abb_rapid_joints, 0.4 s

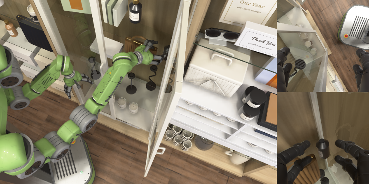R joints -26 37 46 47 152 79 -101, 767 115 1194, 84 31 -45, 29 -95 -10, 49, tips 18 -32 146, 18 32 146, -18 32 146, -18 -32 146. L joints 6 -56 78 102 116 160 121, 342 201 915, 13 -8 -99, -97 -24 -11, 126, tips 18 74 147, 18 -74 147, -18 -74 147, -18 74 147. Torso joints 674. Camera 385 -517 2237, 18 39 -90, 93 -36 3
T_ROB_R: MoveAbsJ [-26.2,36.9,45.8,47.1,151.7,78.9,-100.8], vmax, fine, tool0;
T_ROB_R: g_MoveTo 48.6;
T_ROB_R: Set_thumb [18.4,-32.1,146.5];
T_ROB_R: Set_index [18.4,32.5,146.3];
T_ROB_R: Set_middle [-18.4,32.5,146.3];
T_ROB_R: Set_ring [-18.4,-32.5,146.3];
T_ROB_L: MoveAbsJ [5.9,-56.2,77.7,102.5,115.8,159.6,120.5], vmax, fine, tool0;
T_ROB_L: g_MoveTo 126.1;
T_ROB_L: Set_thumb [18.4,74.0,146.6];
T_ROB_L: Set_index [18.4,-74.1,146.5];
T_ROB_L: Set_middle [-18.4,-74.1,146.5];
T_ROB_L: Set_ring [-18.4,74.1,146.5];
Set_torso [674.1];

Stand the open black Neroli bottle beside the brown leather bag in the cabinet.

T_ROB_R: MoveAbsJ [-25.4,47.2,36.3,39.3,155.0,68.9,-99.9], vmax, fine, tool0;
T_ROB_R: g_MoveTo 20.9;
T_ROB_R: Set_thumb [18.4,-24.0,146.3];
T_ROB_R: Set_index [18.4,24.4,146.2];
T_ROB_R: Set_middle [-18.4,24.4,146.2];
T_ROB_R: Set_ring [-18.4,-24.3,146.2];
